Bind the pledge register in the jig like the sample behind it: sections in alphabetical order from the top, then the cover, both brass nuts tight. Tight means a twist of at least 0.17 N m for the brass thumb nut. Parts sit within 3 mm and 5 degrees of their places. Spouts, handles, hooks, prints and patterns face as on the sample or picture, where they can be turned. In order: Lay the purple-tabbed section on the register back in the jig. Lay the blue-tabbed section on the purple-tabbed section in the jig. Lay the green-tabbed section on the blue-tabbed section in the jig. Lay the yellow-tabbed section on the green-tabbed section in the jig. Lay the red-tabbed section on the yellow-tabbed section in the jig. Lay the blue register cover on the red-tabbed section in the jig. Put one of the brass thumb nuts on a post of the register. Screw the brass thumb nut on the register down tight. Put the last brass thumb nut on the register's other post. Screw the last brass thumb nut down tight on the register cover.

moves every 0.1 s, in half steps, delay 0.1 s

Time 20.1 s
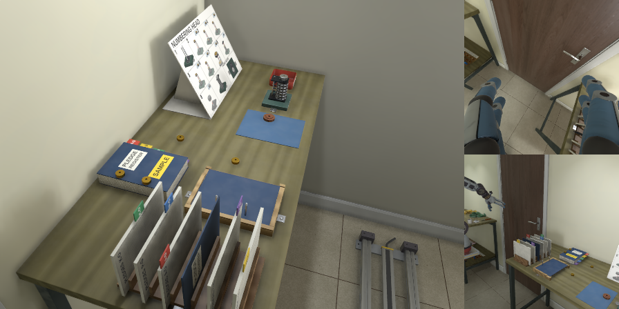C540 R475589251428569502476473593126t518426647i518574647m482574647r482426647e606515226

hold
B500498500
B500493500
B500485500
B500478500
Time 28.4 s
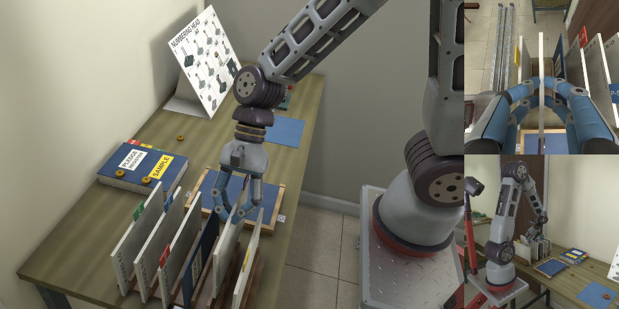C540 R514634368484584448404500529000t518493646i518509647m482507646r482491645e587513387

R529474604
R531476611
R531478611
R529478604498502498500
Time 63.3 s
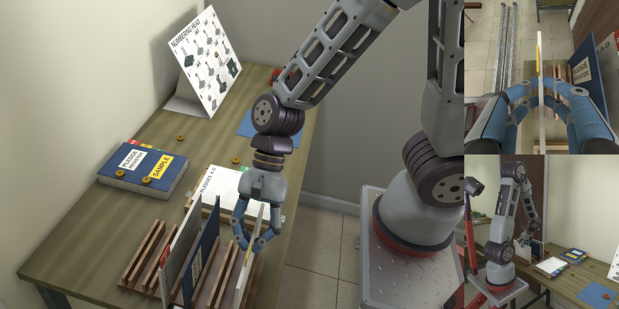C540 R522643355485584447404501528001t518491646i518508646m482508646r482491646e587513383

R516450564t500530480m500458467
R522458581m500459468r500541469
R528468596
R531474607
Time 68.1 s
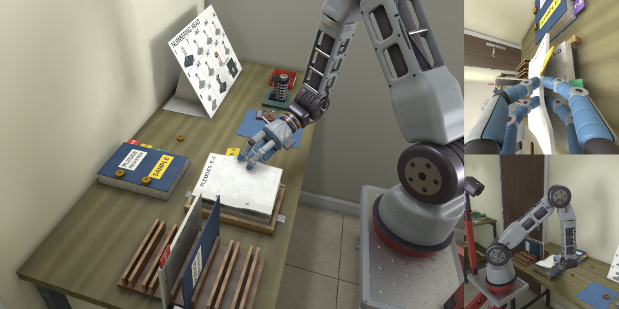C540 R522661431428546448515584553000t518492645i518508646m482508646r482492645e577541446

R500514500t500529482m500458467
R500518500
R500520498
R500518498
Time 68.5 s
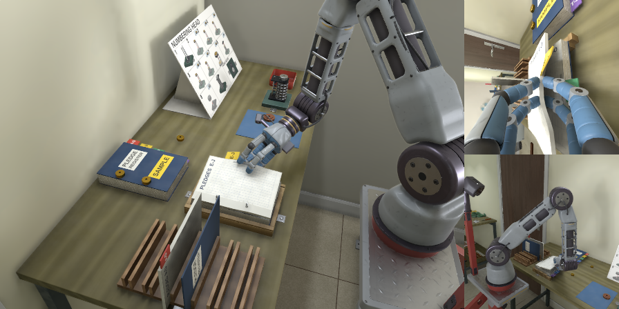C540 R522665431428546448515584552000t518492645i518508646m482508646r482492645e576544448

R500510498
R500504500
hold
hold
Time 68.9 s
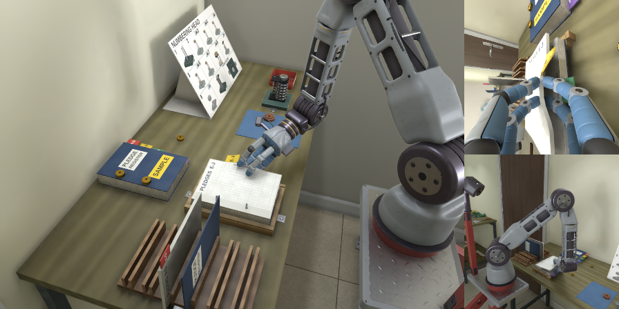C540 R522666431428546448516584552000t518492645i518508646m482508646r482492645e575545449

Rt500522487i500466477m500466477r500533479
R500498500t500508496i500487494m500487494r500513494
R500496500t500499500i500500501m500500501r500500501
R500496502i500501500m500501500r500499500
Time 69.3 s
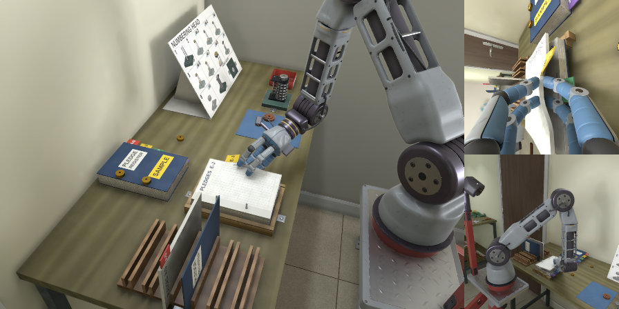C540 R522666431428546448516584553003t518490646i518509647m482509646r482491646e576545449

R501498510
R504500517t500500499i500500499m500500499r500500499
R507498525t500498500i500501499m500502499r500498499
R508492529t500496500i500502499m500503499r500498499
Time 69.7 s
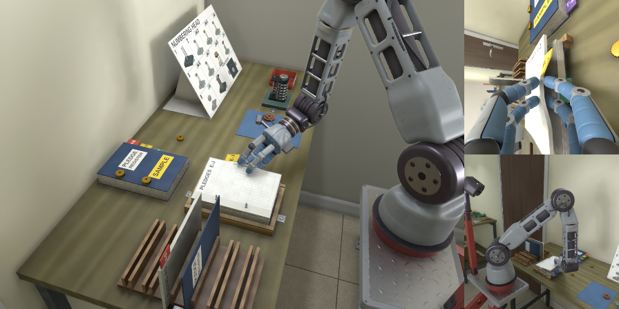C540 R523665434428546448516584553005t518489645i518510646m482511646r482489646e577545450

R508480529t500498500m500503499
R505466525502496500500
R499454510508490503500
R491448493511484507500t500499501i500503501m500502501r500498501
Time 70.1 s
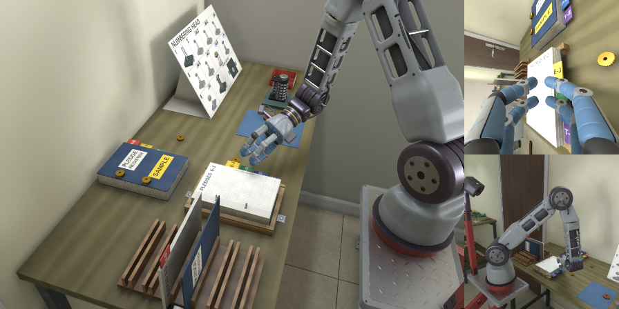C540 R524659439429547447513582555010t518487645i518513646m482514645r482487645e581540447

R480446469517476510500t500498501
R470448450521468513500t500498501r500498501
R465450437525462513500
R464452431524460515500i500501500
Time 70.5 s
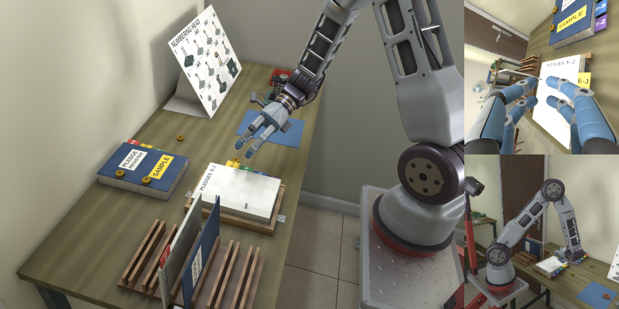C540 R519647429438550439492573568014t518485646i518515647m482515646r482485646e579531434

R464452429524460515500t500499500r500499500
R462452429526460515500
R462452429526460515500
R462454429526460515500
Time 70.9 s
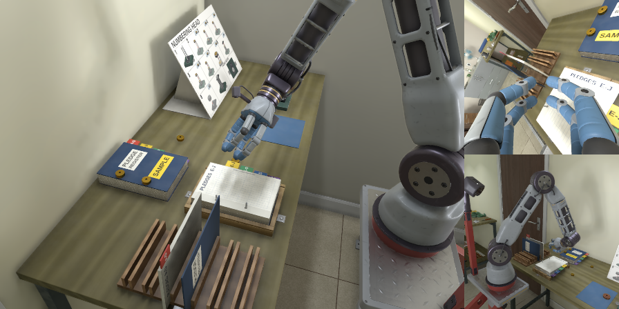C540 R511637413452557433463556574015t518484646i518516647m482515646r482484646e577523418

R462456429526460515500
R463460427524460515500
R463472427524462515500
R463484427526462515500
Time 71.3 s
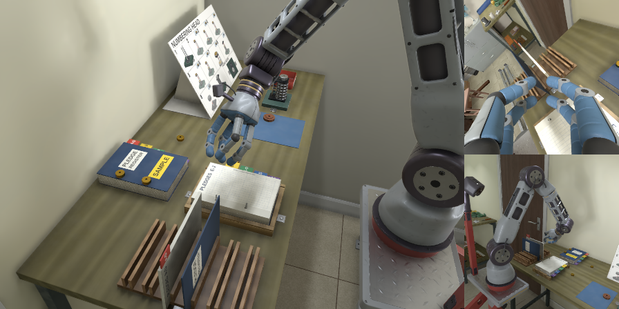C540 R503629397465566433436536568016t518484646i518516647m482515646r482484646e578519404

R463496427526460515500
R463504427526460515500
R463510427524460515500
R463510427524462515500
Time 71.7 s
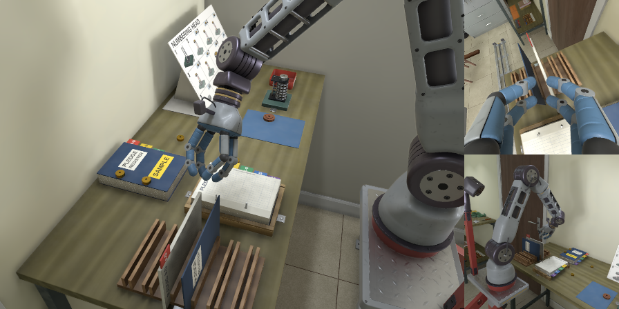C540 R496630381477576439415515550016t518484646i518516647m482515646r482484646e574519395

R466514433523466513500
R473516440521470511500
R478524453515478508500
R484530464509486507500
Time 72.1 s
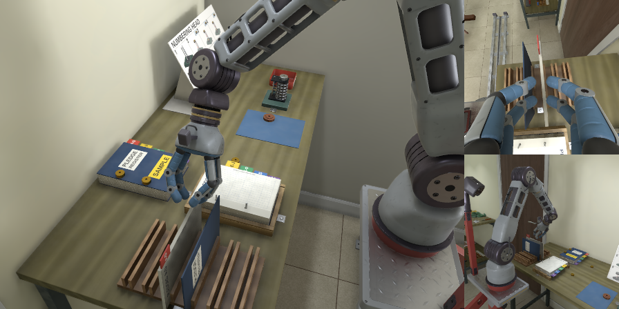C540 R489634368484583447405502531016t518484646i518516647m482515646r482484646e568520388

R491536477
R496538483502498500500
R498540488
R497536490
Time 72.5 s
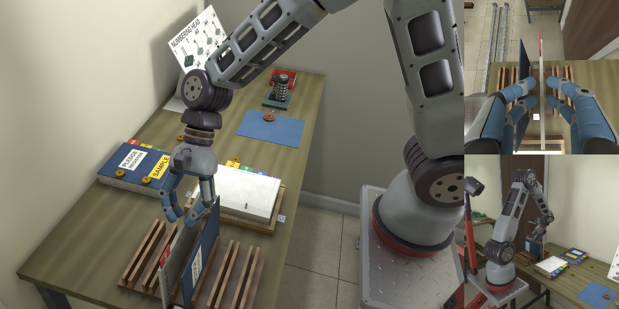C540 R488642364485584448404500528016t518484646i518516647m482515646r482484646e563523387

R499532492
R499524494
R499514496
R500504498
